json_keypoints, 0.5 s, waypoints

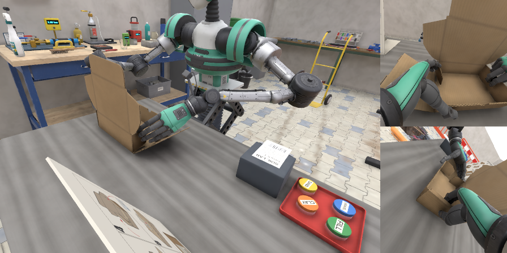R 546 -40 40, 13 13 -98, -7 99 12, 3, tips 16 41 123, 23 59 124, 6 59 123, -10 43 56, -22 42 51. L 515 167 60, 24 -71 -66, -96 -25 -7, 96, tips 15 23 117, 21 -117 117, 4 -117 118, -12 -118 115, -29 -115 94. Base. Camera 871 671 409, -64 -59 -49, -70 71 7
{"right": {"points": [530.7, -55.2, 158.1, 547.0, -51.3, 38.7, 545.3, -28.1, 41.5], "thumb": [16.1, 40.8, 122.5], "index": [23.2, 59.4, 123.7], "middle": [6.0, 59.1, 123.2], "ring": [-10.1, 42.7, 56.0], "little": [-21.8, 41.7, 50.7]}, "left": {"points": [486.6, 251.9, 140.1, 458.9, 152.1, 56.2, 570.8, 181.3, 64.8], "thumb": [15.4, 23.3, 116.5], "index": [20.9, -117.2, 117.3], "middle": [3.5, -117.4, 118.3], "ring": [-12.5, -118.3, 114.6], "little": [-28.5, -115.1, 94.0]}, "base": [0.0, 0.0, 0.000]}

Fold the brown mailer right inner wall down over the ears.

{"right": {"points": [531.7, -51.5, 134.9, 546.9, -46.4, 15.6, 545.4, -26.5, 17.9], "thumb": [17.2, 56.1, 116.4], "index": [22.4, 56.2, 122.2], "middle": [6.2, 55.0, 121.8], "ring": [-10.6, 42.0, 56.5], "little": [-21.1, 40.8, 51.3]}, "left": {"points": [489.7, 252.4, 131.6, 458.8, 152.1, 49.4, 571.0, 181.6, 53.3], "thumb": [14.9, 23.4, 116.5], "index": [14.6, -104.4, 121.6], "middle": [3.5, -117.4, 118.2], "little": [-28.6, -115.8, 93.4]}, "base": [-0.1, 0.0, 0.000]}
